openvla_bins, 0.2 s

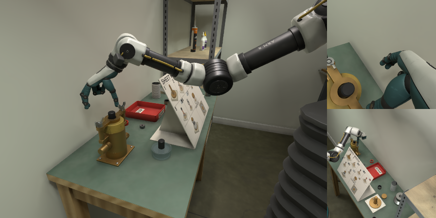R -220 -18 643, 0 91 42, -99 4 -10, 88, tips 15 -5 124, 24 98 125, 6 98 125, -10 40 66, -22 39 60. Base. Camera 434, 1 -91 -41

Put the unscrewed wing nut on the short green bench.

127 122 125 128 128 128 234 128 128 128 128 128 128 128 128 128 128 128 128 128 128 128 128 128 128
